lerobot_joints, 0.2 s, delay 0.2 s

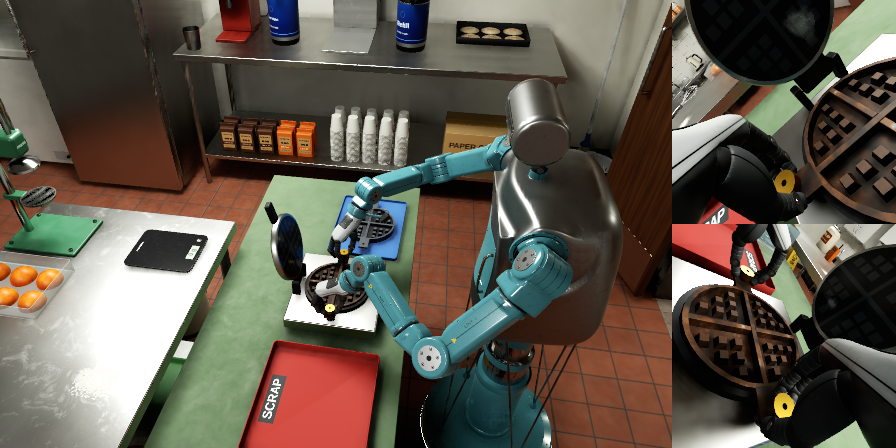R joints 53 32 -55 90 55 -59 0, 541 -118 83, 0 0 -100, 71 70 0, 20, tips 15 28 124, 21 63 125, 4 63 125. L joints 43 21 -48 98 14 -82 48, 542 114 85, 1 -1 -100, -100 0 -1, 19, tips 15 -28 124, 21 -62 125, 4 -63 125. Torso joints 336. Base. Camera 328 1083 1221, 15 -75 -64, -98 -18 -2
{"right_j1.pos": 52.6, "right_j2.pos": 32.5, "right_j3.pos": -55.4, "right_j4.pos": 90.4, "right_j5.pos": 54.7, "right_j6.pos": -59.4, "right_j7.pos": 0.0, "right_grip.pos": 21, "right_thumb_x.pos": 15.2, "right_thumb_y.pos": 27.9, "right_thumb_z.pos": 123.9, "right_index_x.pos": 20.9, "right_index_y.pos": 63.0, "right_index_z.pos": 125.5, "right_middle_x.pos": 4.0, "right_middle_y.pos": 62.7, "right_middle_z.pos": 125.2, "left_j1.pos": 43.1, "left_j2.pos": 20.6, "left_j3.pos": -47.6, "left_j4.pos": 98.0, "left_j5.pos": 13.8, "left_j6.pos": -82.4, "left_j7.pos": 48.1, "left_grip.pos": 20, "left_thumb_x.pos": 15.2, "left_thumb_y.pos": -28.2, "left_thumb_z.pos": 124.0, "left_index_x.pos": 21.1, "left_index_y.pos": -62.4, "left_index_z.pos": 125.3, "left_middle_x.pos": 3.7, "left_middle_y.pos": -63.1, "left_middle_z.pos": 125.3, "t1.pos": 335.8, "forward.pos": 0.0, "left.pos": 0.0, "turn_left.pos": 0.0}

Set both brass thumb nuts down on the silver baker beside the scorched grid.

{"right_j1.pos": 53.0, "right_j2.pos": 32.8, "right_j3.pos": -55.2, "right_j4.pos": 91.3, "right_j5.pos": 54.9, "right_j6.pos": -60.3, "right_j7.pos": 0.4, "right_grip.pos": 0, "right_thumb_x.pos": 16.2, "right_thumb_y.pos": 41.8, "right_thumb_z.pos": 120.5, "right_index_x.pos": 20.8, "right_index_y.pos": 53.0, "right_index_z.pos": 122.4, "right_middle_x.pos": 4.0, "right_middle_y.pos": 56.8, "right_middle_z.pos": 123.1, "left_j1.pos": 43.6, "left_j2.pos": 20.5, "left_j3.pos": -47.3, "left_j4.pos": 98.8, "left_j5.pos": 14.2, "left_j6.pos": -83.7, "left_j7.pos": 47.9, "left_grip.pos": 4, "left_thumb_x.pos": 16.3, "left_thumb_y.pos": -42.8, "left_thumb_z.pos": 119.9, "left_index_x.pos": 20.1, "left_index_y.pos": -50.9, "left_index_z.pos": 121.8, "left_middle_x.pos": 4.7, "left_middle_y.pos": -56.6, "left_middle_z.pos": 123.3, "t1.pos": 335.9, "forward.pos": -0.1, "left.pos": 0.1, "turn_left.pos": 0.0}
